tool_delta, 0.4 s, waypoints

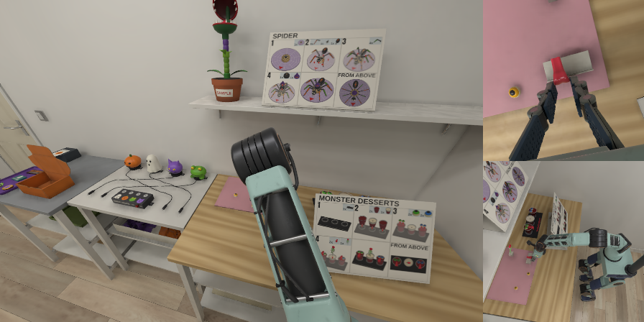R 174 620 609, 7 95 29, 97 0 -23, 26. Base. Head 5 31. Camera 697, 0 52 86, 100 0 0

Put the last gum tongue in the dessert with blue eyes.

R540651465501500499493 B500500500 E500499
